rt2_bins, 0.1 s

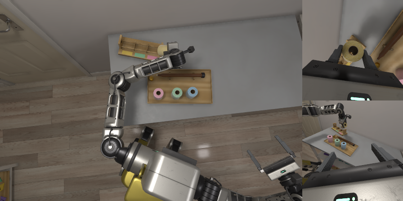R 317 -348 1141, 61 74 -29, 78 -49 39, 110. L 612 182 986, 47 30 -83, -71 -43 -56, 59. Base. Camera 187 94 1905, 15 7 -99, 41 -91 -1

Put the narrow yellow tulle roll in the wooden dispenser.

0 128 128 128 128 128 128 0 130 152 128 143 135 131 130 128 128 128
